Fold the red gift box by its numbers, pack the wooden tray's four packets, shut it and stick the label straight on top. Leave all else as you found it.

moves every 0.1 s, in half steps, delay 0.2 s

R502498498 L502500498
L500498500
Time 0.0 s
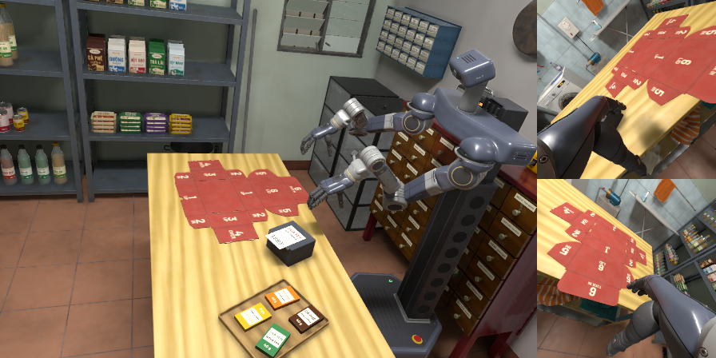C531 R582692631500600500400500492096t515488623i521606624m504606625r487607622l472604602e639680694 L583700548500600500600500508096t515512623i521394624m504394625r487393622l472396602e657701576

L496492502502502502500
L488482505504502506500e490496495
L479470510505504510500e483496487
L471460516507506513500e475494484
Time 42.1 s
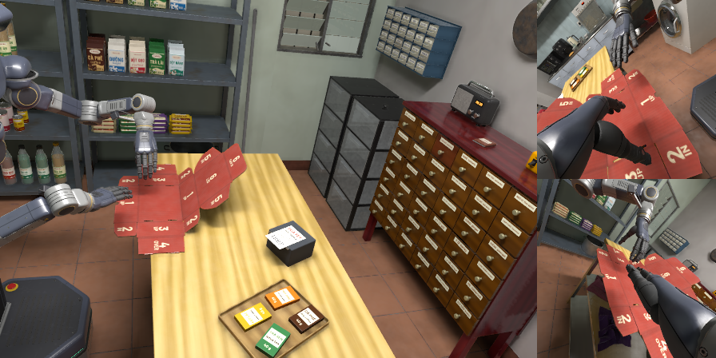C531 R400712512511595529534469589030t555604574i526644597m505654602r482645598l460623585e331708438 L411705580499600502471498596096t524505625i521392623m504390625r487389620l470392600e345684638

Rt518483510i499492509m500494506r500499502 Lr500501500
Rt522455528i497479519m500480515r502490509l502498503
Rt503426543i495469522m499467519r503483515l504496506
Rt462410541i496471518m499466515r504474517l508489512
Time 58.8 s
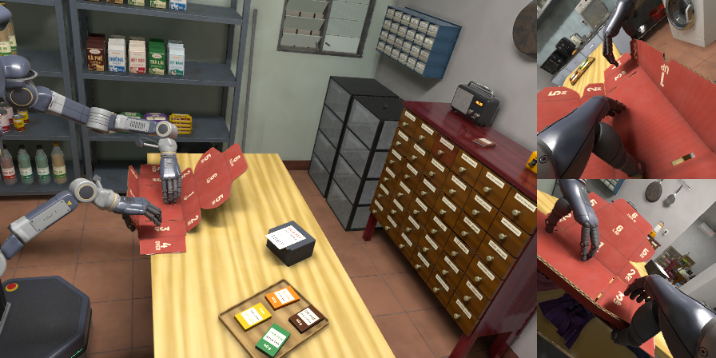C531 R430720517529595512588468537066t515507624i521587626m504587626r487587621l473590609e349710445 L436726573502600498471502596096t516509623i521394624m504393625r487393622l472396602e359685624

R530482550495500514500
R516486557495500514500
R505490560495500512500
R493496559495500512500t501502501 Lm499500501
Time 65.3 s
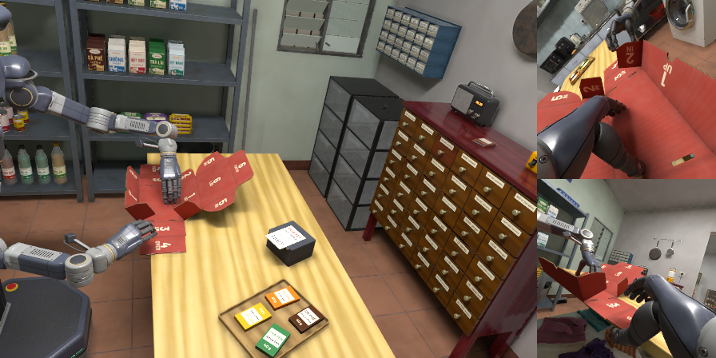C531 R429721499523562575554428543065t515507624i521587625m504587626r487587621l473590609e333720462 L435726573502600498470502596096t515509623i521394624m504394625r487393622l472396602e359685624

R545528509504500496500
R549504510
R530460504496496494500
R508420499491490487500e519484462
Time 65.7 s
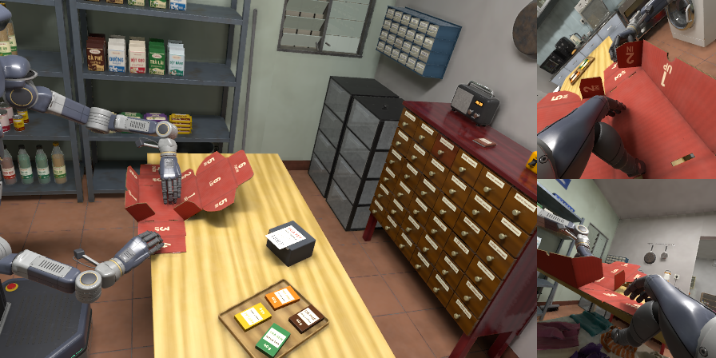C531 R437729500526556579552423538065t515507624i521587625m504587626r487587621l473590609e336719461 L436726573502600499470502596096t515509623i521394624m504394625r487393622l472396602e359684624

R495402508487484485500
R492402523485482485500 Lm500500502
R489408541481482485500
R484414555477482486500e541470457
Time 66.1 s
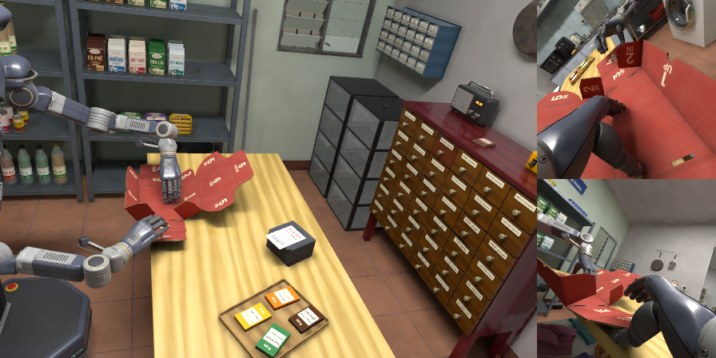C531 R439715501525559577543422546066t515506624i521587625m504587626r487587621l473590609e343715452 L436726573502600499470502596096t515509623i521394624m504394625r487393622l472396602e359684624

R479424570477480486500e547466458
R476436580477480488500e556462468
R477450588480482496500t500503501e560462477
R477464594482486501500e565462487
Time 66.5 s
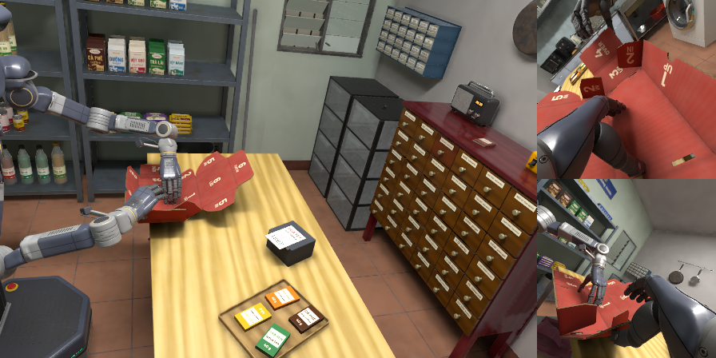C531 R435695515521570568524429566067t515505624i521587625m504587626r487587621l473590609e351709444 L436726573502600498470502595096t516509623i521394624m504394625r487393622l472396602e359685624

R478482598484492505500e564464497
R478496600484496505500t500503500
R478510598484500503500t500503500
R477518586486500503500
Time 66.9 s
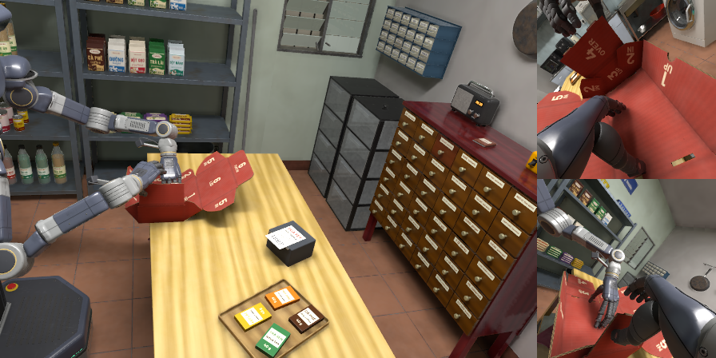C531 R429689535514580559519439577066t515506625i521587625m504587626r487587621l473590609e366700440 L436726573502600498470502595096t516509623i521394624m504394625r487393622l472396602e359685624

R482500531484496503500
R490476477480490504500t502504500e535448479
R499464458478486504500 Lt500499500m499500501
R504460468478486504500t502502500 L494518498
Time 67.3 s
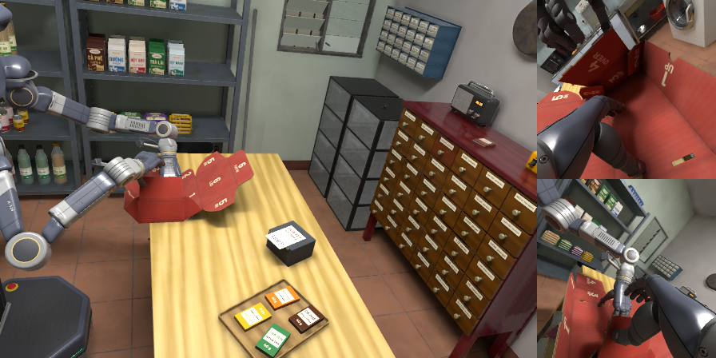C531 R425690547510587548518451585065t513507625i521587625m504587626r487587621l473590609e377694443 L436726573502600498470502595096t516509623i521394624m504393625r487393622l472396602e359685624

R509458485478484504500t502501500 L492496499
R510458497480484504500 L490476499508500505500
R504472502488490503500t501500500 L494474498t500503501
R498488500496496500500t500499500 L494484498t500504500m501500499
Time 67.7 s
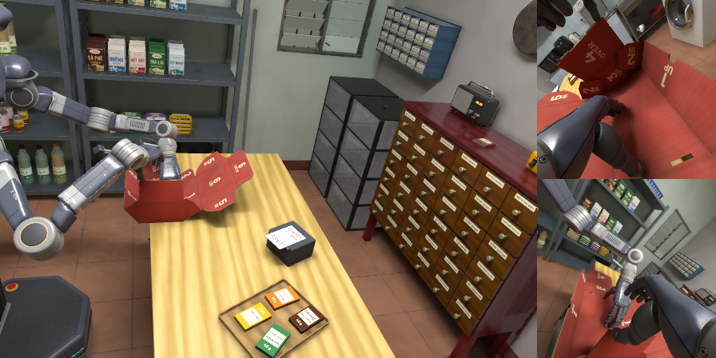C531 R426682541503594534508466594063t516509625i521587625m504587626r487587621l473590609e387680441 L435725573500600500471500596096t516508623i521394624m503393626r487393622l472396602e359684625

Rt499498500
Lt500501500
hold
hold
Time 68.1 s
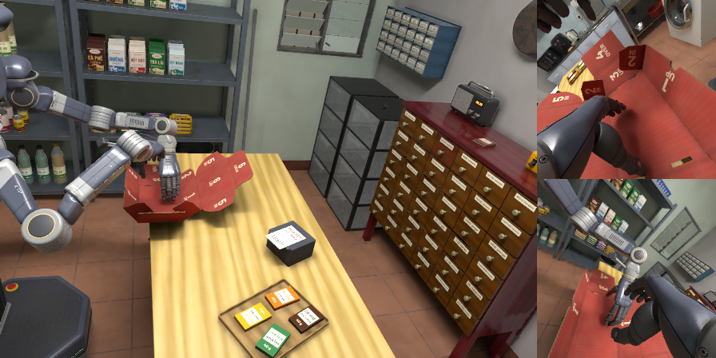C531 R426679540501595530505470595064t516508625i521587625m504587626r487587621l473590609e391674442 L434722572500600502470498595096t516512623i521394624m504393625r487393622l472396602e360683625

R509512511490492499500t500495500i500505500m500504500r500504500l500504499 L481474516500498500500t500491501i500504501m500504500r500504500l500503502
R520522521480484498500t500490500i500510500m500510500r500510500l500508497 L460450531498494498500t500488501i500512501m500512500r500512500l500509505
R522524526476482498500 L450448532496484496500t500488501i500513501m500512500r500512500e453506546
R522524526474482498500 L450458524494472494500t500489500i500512500m500512500r500512500l500509504
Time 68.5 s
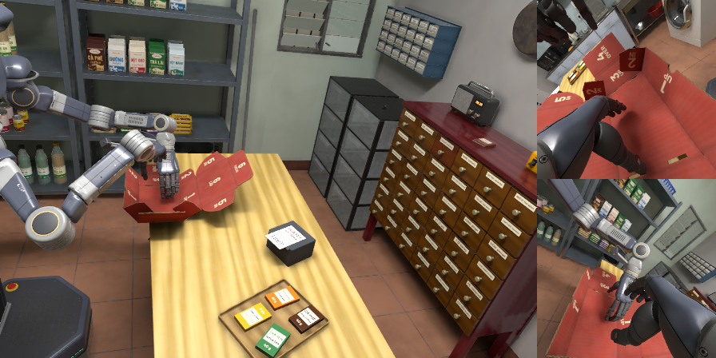C531 R428681542501597526501474597070t515505625i521589626m504589626r487589621l472592608e392673444 L432718574500600502469498595096t515507624i521397625m504396625r487396622l472397603e359682627

R524526524474482498500e539456557 L451468516494466494500t500494500i500504500m500505500r500505500l500508503
R524528522476482498500t500499500e530464556 L455474510494464494500t500495500i500505500m500505500r500505500l500503501
R521538518482486497500e522480550 L458478507492464495500i500501500m500501500r500504500l500503501
R517550517486490499500e513496541 L459478509492466495500t500493500i500503500m500502500
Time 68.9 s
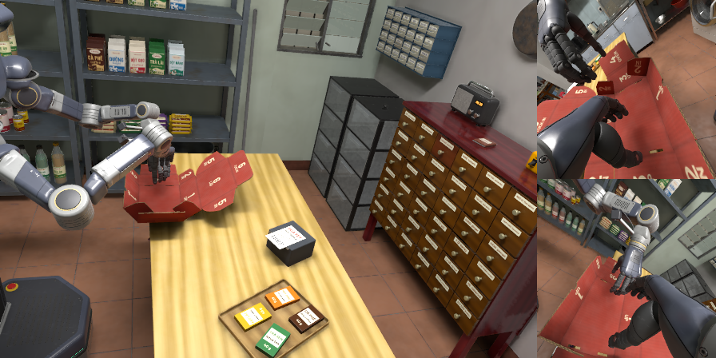C531 R434687547499600506487494599085t515497625i521596625m504597626r487597621l472597606e401664455 L421710579504600498450504586071t516495624i521410625m504409625r487409622l472409608e346686636

R513558511492494499500 L457478509494466494500t499499500m500503500
R510562505 L455476510494464494500t500496500i500503500m500502500
R508564503 L455476510494464494500t500502500i500501500m500502500
R506564504 L455478512494464494500t500502500
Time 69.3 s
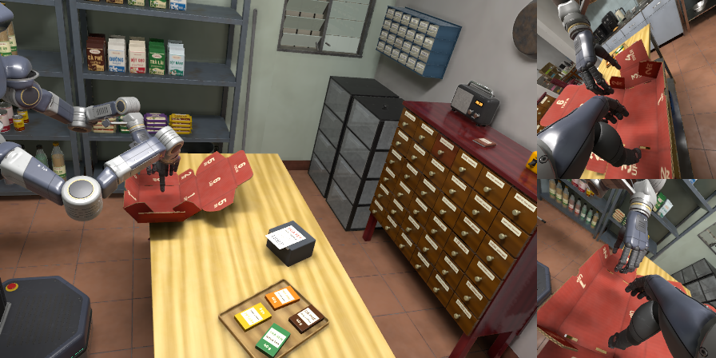C531 R438699550500600497480503598085t515497625i521596625m504597626r487597621l472598606e404663464 L413705581510599494429511569064t515491624i521413625m504412625r487412622l472411609e333693638

R506564504e495526508 L455480512494464494500i500499500
R508564503e495524510 L455484514494466494500
R506558504e495524512 L461496515493466492500
R502548502 L467510515495466490500
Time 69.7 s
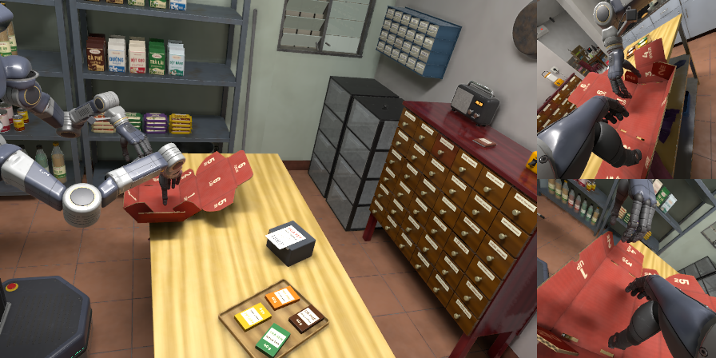C531 R440713551500600498481502598085t515497625i521596625m504597626r487597621l472598606e403670466 L403700584517598493413518546064t515493624i521414625m504413625r487412622l472411609e322699636

R500540500 L471524514497466488500
R500534500 L477534514497468486500e419556410
R498530500 L483538513497470486500e418538420
R498524498 L489536513499474488500e424512454
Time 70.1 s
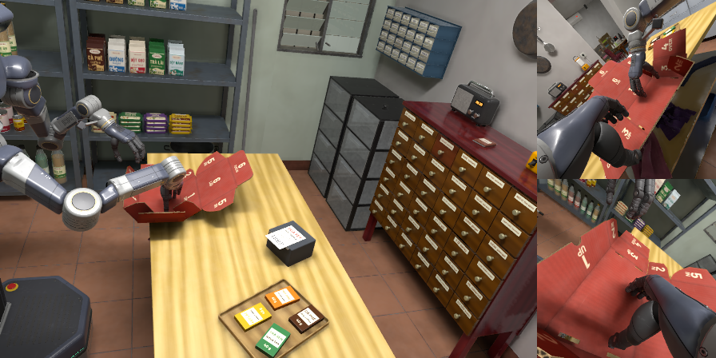C531 R441724551500600498481502598085t515497625i521596625m504597626r487597621l472598606e401675467 L397703587527596494406528521065t515493624i521413625m504413625r487412622l472411609e308710625

R498530496 L493540511499478488500e429488491
L505550508499478488500e441476517
Rm500502502 L518558505499482490500e468480525
Rt500501500 L538550499e512492523
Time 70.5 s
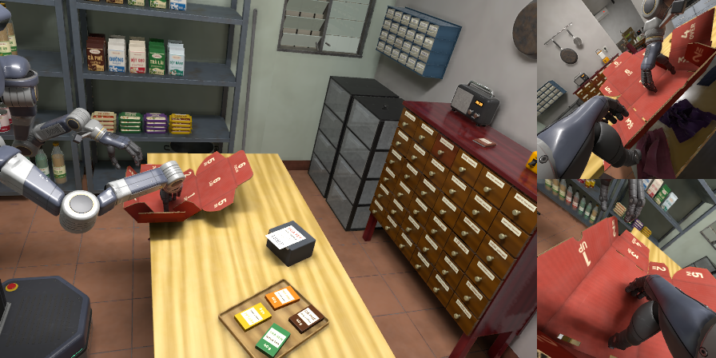C531 R441725552501600501481499598085t515496625i521596625m504596624r487597621l472598606e400677468 L395710590537593498407537504065t515493624i521413625m504413625r487412622l472411609e290714614

Ri499501500 L546534496e536502519
Rm500503502 L530516498e527502510
Le508500503
Rt499502500m500504503
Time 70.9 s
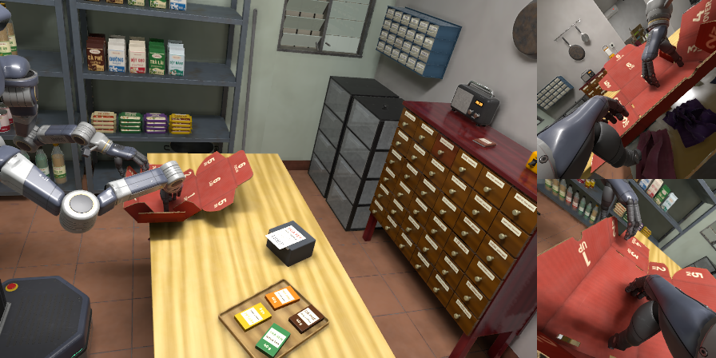C531 R441725552500600501481499598085t515496624i521596626m504595624r487597621l472598606e400677468 L403721590541591501409541497065t515493624i521413625m504413625r487412622l472411609e290711619

L500500500
Rt499503500
Rm499505503
L502500500
